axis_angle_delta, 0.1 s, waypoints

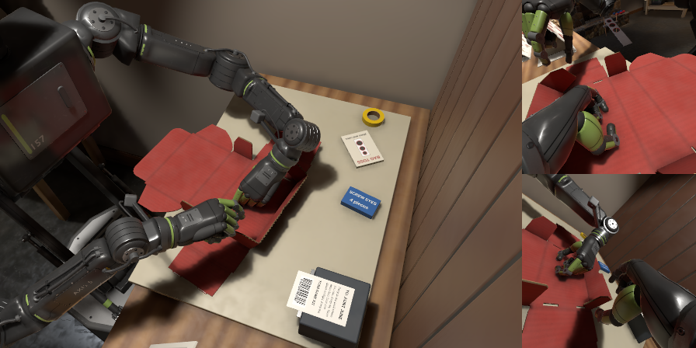R 495 54 101, 33 37 -87, 36 80 48, 37, tips 15 10 124, 15 81 122, 6 43 72, -10 40 64, -21 39 58. L 433 187 11, -42 0 -91, 1 100 0, 13, tips 17 -27 106, 17 -67 108, 6 -43 75, -10 -40 66, -22 -39 60. Base. Camera 809 -256 895, -34 47 -81, 84 54 -3

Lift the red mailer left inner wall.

right position: -1.1 -4.4 -1.7; rotation: -0.62 0.78 -0.06 8.4; gripper: 3.1; thumb: 0.1 0.5 -1.6; index: 0.1 -0.3 -1.3; middle: 0.0 0.0 0.2; ring: 0.0 0.0 0.2; little: 0.0 0.0 0.1
left position: -0.2 0.1 -1.0; rotation: 0.13 0.64 0.75 0.5; gripper: 1.6; thumb: -0.2 0.1 0.2; index: -0.1 -0.2 0.2; middle: 0.0 0.0 0.0; ring: 0.0 0.0 0.0; little: 0.0 -0.1 0.0
base: 0.0 0.0 0.0
